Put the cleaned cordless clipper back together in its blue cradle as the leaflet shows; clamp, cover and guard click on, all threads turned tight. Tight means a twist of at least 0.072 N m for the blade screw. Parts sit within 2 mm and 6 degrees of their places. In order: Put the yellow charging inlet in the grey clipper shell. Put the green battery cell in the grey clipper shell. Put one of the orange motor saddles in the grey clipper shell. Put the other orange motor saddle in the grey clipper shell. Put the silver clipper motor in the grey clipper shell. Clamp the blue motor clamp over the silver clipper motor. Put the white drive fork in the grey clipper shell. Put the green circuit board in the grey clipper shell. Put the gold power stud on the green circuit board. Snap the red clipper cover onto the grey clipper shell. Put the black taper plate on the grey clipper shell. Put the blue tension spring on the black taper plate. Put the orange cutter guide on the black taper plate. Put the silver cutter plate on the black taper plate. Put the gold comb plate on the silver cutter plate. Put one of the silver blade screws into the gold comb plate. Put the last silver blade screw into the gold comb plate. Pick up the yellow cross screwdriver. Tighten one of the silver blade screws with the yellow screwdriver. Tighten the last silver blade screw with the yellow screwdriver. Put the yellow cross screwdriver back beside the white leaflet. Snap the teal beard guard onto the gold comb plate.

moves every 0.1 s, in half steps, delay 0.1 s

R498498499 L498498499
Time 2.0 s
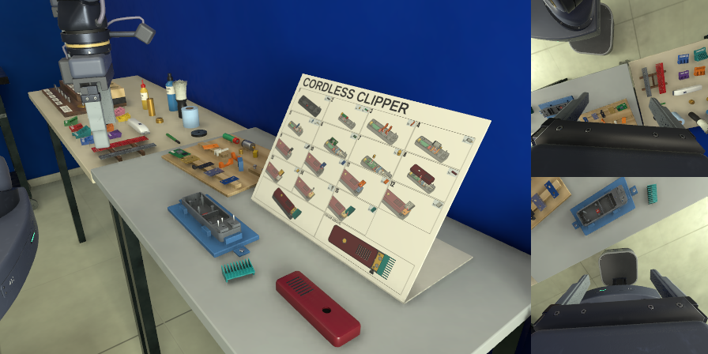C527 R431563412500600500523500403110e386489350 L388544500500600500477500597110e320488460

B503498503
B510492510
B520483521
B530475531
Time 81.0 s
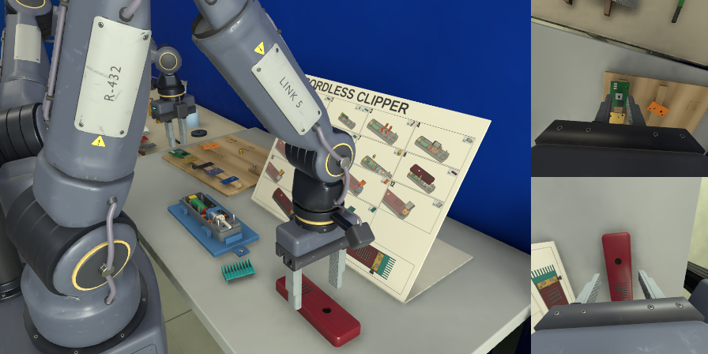C527 R514614370500600500417500445068e474492346 L435611519500600500572500569026e365523499

hold
L499506497
L499516497
L499524497
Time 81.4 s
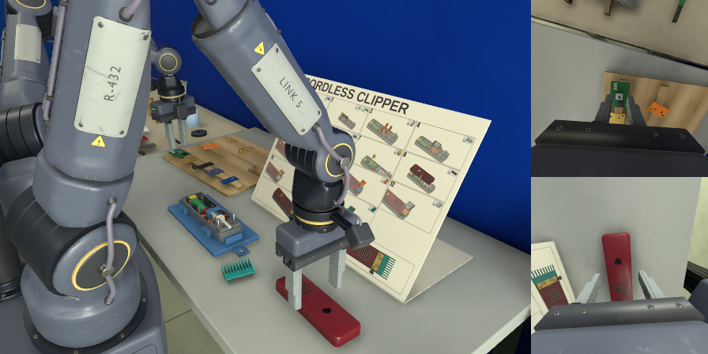C527 R514614370500600500417500445068e474492346 L435612519500600500572500569026e365523499

L501522498
L499516497
hold
hold
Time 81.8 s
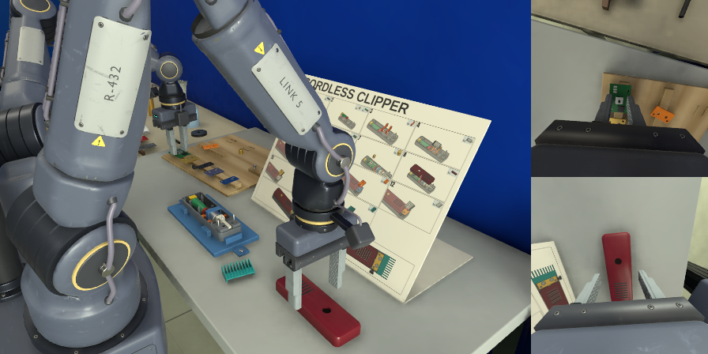C527 R514614370500600500417500445068e474492346 L435616519500600500572500569026e366525501

hold
L498498499500500500482
hold
hold
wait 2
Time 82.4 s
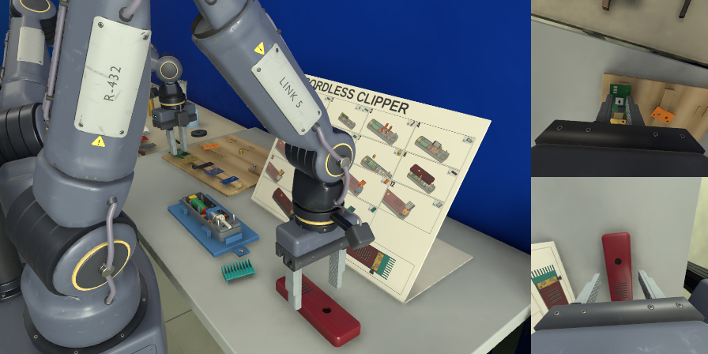C527 R514614370500600500417500445068e474492346 L435616519500600500572500569016e366525501

hold
hold
L499498497500500500495
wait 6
L500466500e493490492
L499434497e491474479
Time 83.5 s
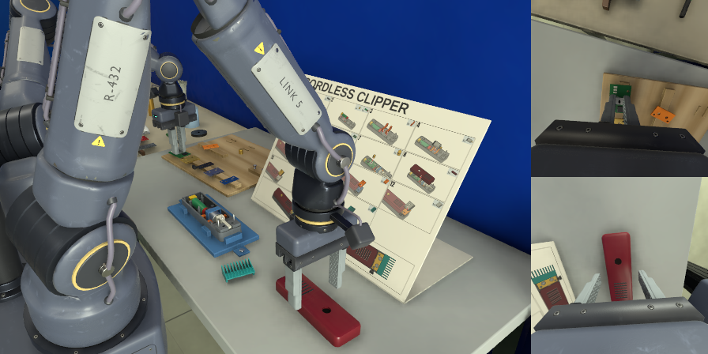C527 R514614370500600500417500445068e474492346 L435616519500600500572500569013e366525501

L500424491e494466474
L503436486500498500500
L505456482500486500500
L506474478500474500500
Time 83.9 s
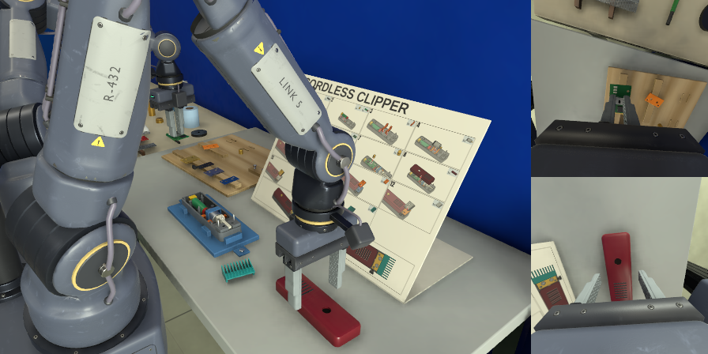C527 R514614370500600500417500445068e474492346 L436601518500600501571500570013e364519496

L507488472500466500500
L509494468500464500500
L511496467500462500500
L510498466498462499500
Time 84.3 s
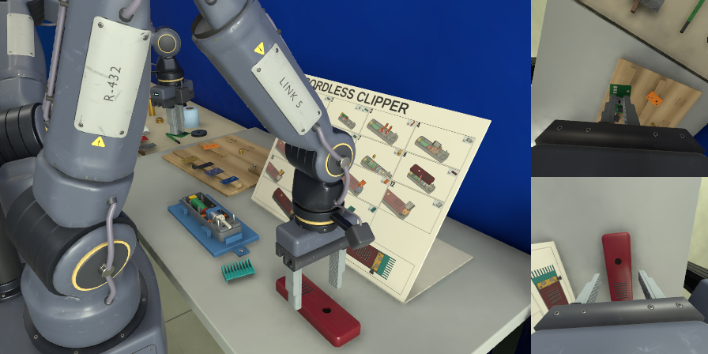C527 R514614370500600500417500445068e474492346 L438599512500600501552500586013e366514493

L511498465498462499500e509490491
L509500464500462500500e511490492
L512500463500462500500e513490493
L512500463500462500500
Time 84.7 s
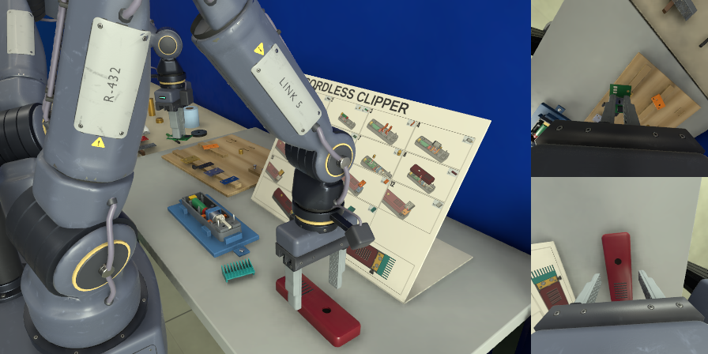C527 R514614370500600500417500445068e474492345 L440599505500600500526500597013e368511490

L511498465500462500500
L509498464500462500500
L512500463500464500500
L512500463500462500500
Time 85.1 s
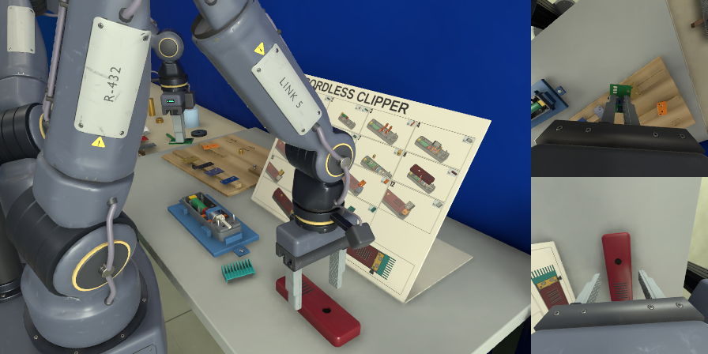C527 R514614370500600500417500445068e474492346 L442599497500600500498500600013e371508488

L511500465500462500500
L511500465500462500500
L511500465499464497500
L511498465499464497500e511496497
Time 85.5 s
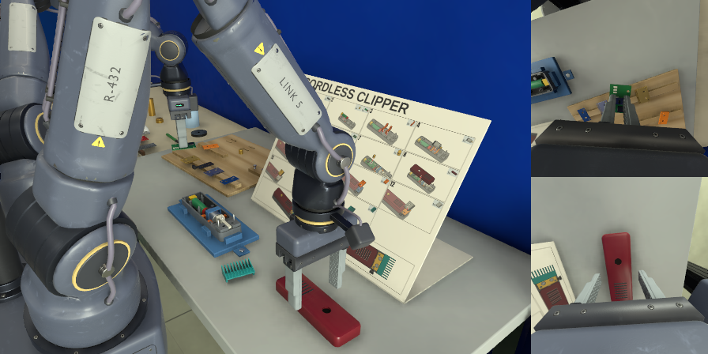C527 R514614370500600500417500445068e474492346 L445600490500600500471500596013e375506486

L509498464500462500500
L511500465500462500500
L511500465500462500500
L509500464500462500500
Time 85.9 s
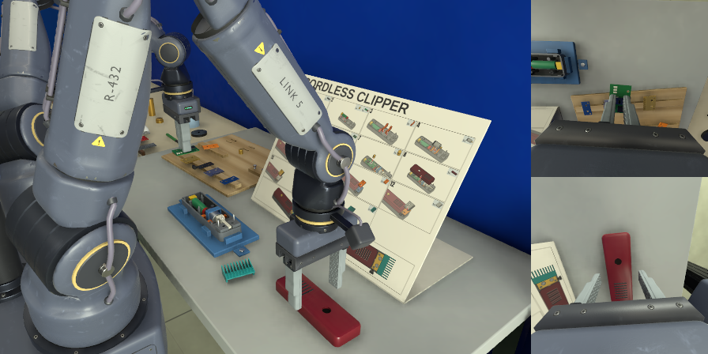C527 R514614370500600500417500445068e474492346 L447600483500600500446500584013e378504485

L511500465500462500500
L512500463500462500500
L511500465500462500500
L509498464498462499500
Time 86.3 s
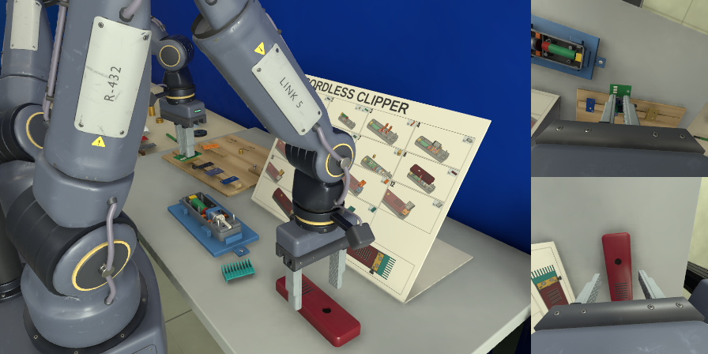C527 R514614370500600500417500445068e474492346 L450600475500600500425500566013e382503483

L509498464498462499500
L511500465500464500500e519500499
L511500465500464500500e521502500
L511500465500464500500e520500497
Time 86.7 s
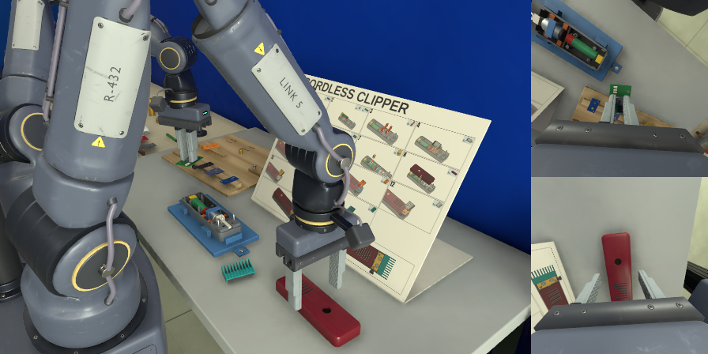C527 R514614370500600500417500445068e474492346 L452600468500600500410500543013e386502482

L511500465501462498500e522498494
L511500465501462498500
L511500465500462500500
L511500465500462500500
